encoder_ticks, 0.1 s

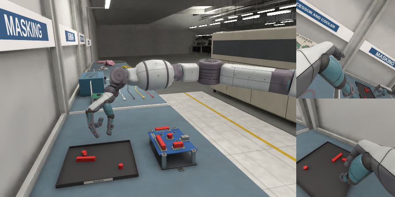R joints -40 111 72 58 126 -56 -10, 842 -671 78, 1 40 -92, 100 -6 -1, 14, tips 22 33 153, 23 82 155, 8 54 93. L joints 85 18 -7 125 53 -80 71, 713 39 357, 19 -92 -34, -96 -10 -26, 119, tips 21 14 152, 30 -130 154, 6 -130 154. Torso joints 286. Base. Camera 1048 144 434, -44 -86 -26, -88 47 -3
1590,3310,2873,2708,3477,1408,1936,14,22,33,153,23,82,155,8,54,93,3012,2253,1965,3471,2645,1143,2861,119,21,14,152,30,-130,154,6,-130,154,286,0,0,2048

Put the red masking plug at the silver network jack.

1551,3404,2879,2574,3508,1402,1861,14,22,34,153,23,82,155,8,54,93,3012,2253,1965,3471,2646,1143,2860,119,21,13,152,30,-130,154,6,-130,154,286,0,0,2048
